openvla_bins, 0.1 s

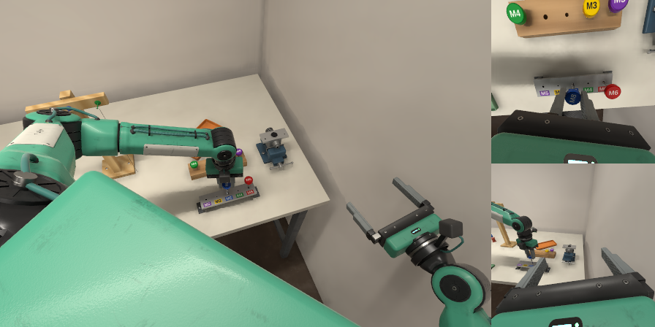R 288 73 581, -37 -65 66, 89 -46 5, 110. L -64 68 877, 0 58 81, 100 -4 3, 29. Camera 854, 0 -59 -81

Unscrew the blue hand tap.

128 128 128 128 128 128 255 128 128 128 128 104 93 52
